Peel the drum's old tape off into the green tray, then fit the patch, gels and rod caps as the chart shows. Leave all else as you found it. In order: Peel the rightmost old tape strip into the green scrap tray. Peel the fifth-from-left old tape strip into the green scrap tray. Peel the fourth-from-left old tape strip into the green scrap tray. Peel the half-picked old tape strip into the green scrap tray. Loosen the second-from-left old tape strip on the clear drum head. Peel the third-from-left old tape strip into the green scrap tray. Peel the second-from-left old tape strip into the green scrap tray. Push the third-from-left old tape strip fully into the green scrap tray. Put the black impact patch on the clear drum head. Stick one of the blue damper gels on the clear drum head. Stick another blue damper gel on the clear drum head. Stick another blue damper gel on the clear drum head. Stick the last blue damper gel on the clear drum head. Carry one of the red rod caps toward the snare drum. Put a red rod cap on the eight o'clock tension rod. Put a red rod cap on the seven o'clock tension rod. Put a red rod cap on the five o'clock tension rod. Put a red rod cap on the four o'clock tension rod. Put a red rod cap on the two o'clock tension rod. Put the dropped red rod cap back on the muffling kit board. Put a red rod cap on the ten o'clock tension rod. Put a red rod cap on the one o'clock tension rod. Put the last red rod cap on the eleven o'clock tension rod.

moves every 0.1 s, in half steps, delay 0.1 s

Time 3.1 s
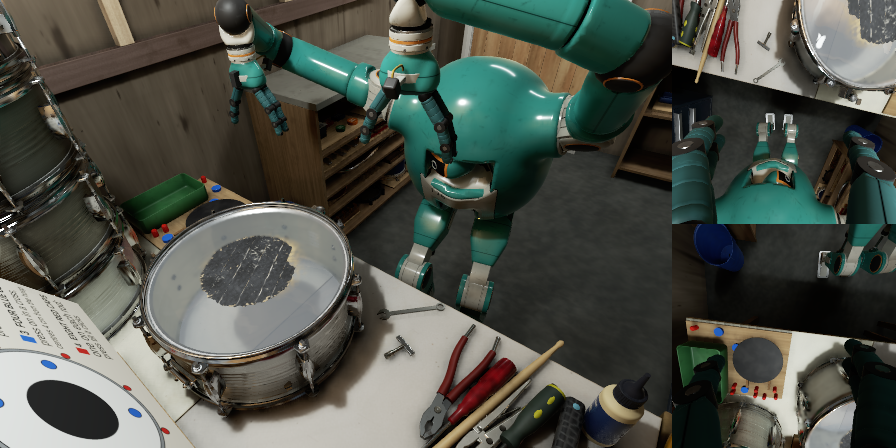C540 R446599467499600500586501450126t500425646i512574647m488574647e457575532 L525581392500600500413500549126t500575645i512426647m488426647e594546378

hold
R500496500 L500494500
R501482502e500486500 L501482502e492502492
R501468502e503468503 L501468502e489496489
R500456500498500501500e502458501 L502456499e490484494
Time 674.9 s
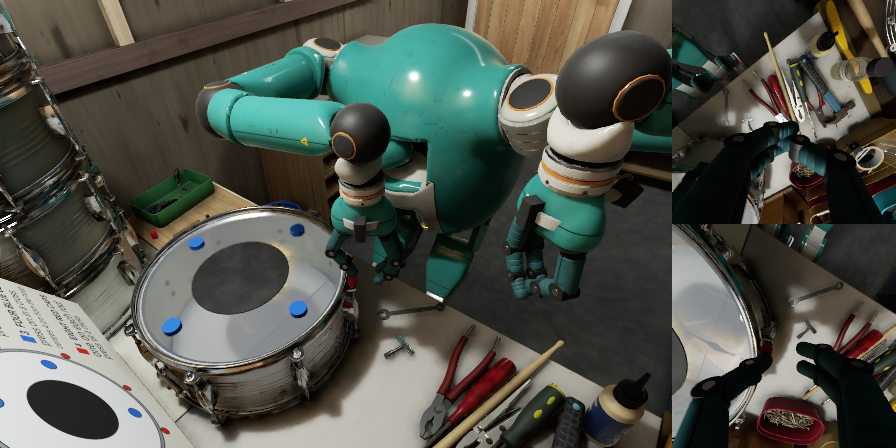C540 R506614354499600500599501485026t500478645i512521646m488521647e450565404 L552593325500600500520500402000t500499639i512507641m488500645e624551334

R450458537499494498500
R422474555500490500500t500501499e426488554
R402496566500488500500e410500572
R396504574500488500500e411510583
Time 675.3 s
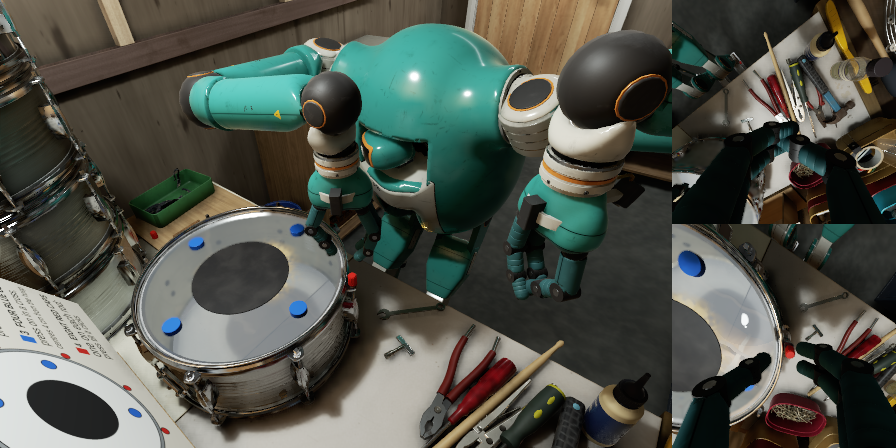C540 R496607362500600499599500490027t500477646i512521646m488521647e440562411 L552593324499600500520500402000t500499639i512507641m488500645e625550334

R396506574500486500500e417510591
R396504574502486501500
R394504575502486501500
R394504575502486499500
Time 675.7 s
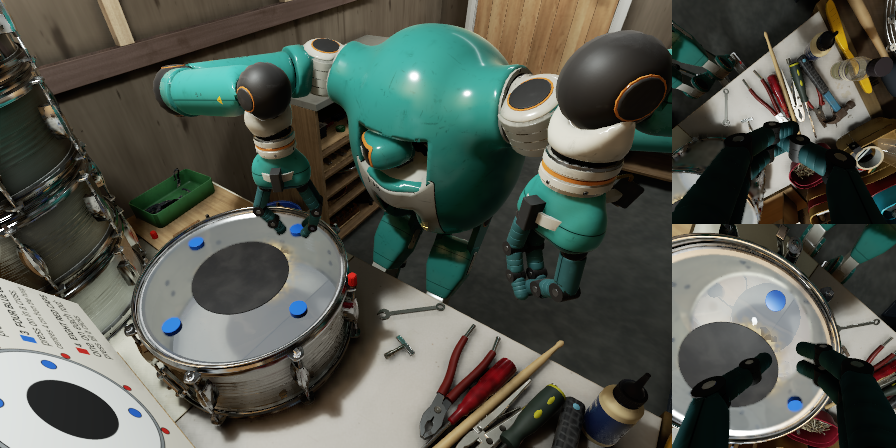C540 R473607378500600499600500500026t500478645i512521646m488521647e421564431 L552593324499600500520500402000t500499639i512507641m488500645e625550334

R394506575500488500500
R394504575501488502500
R396504574502486501500e475490621
R396504574502486501500
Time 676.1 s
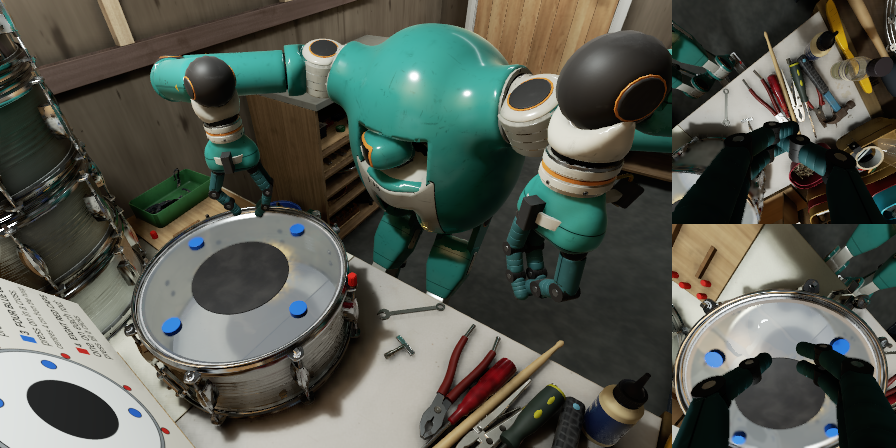C540 R450608394500600499600500510026t500478645i512521646m488521647e411566458 L552593324499600500520500402000t500499639i512507641m488500645e625550334

R396504574501486502500
R396504574500486500500
R395506572500486500500
R397524562501488502500
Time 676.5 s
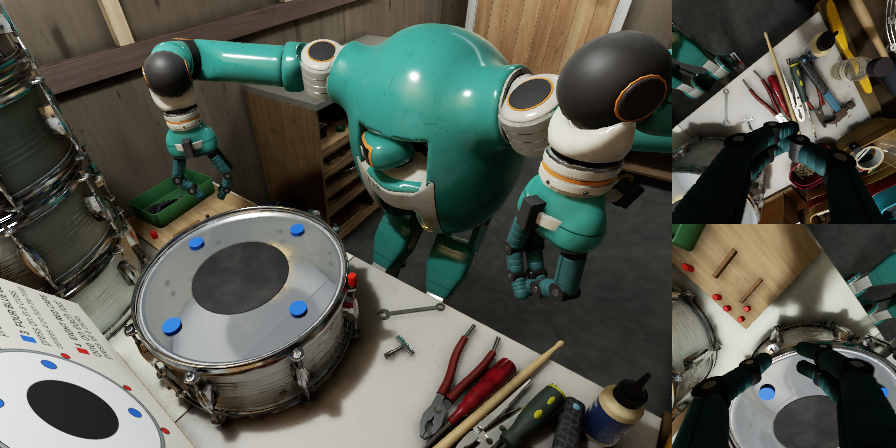C540 R427609411501600500598499520026t500478645i512521646m488521647e410563484 L552593324499600500520500402000t500499639i512507641m488500645e625550334

R405546547501488502500
R433580512501492502500
R461604480e491536482
R484610471e489540468
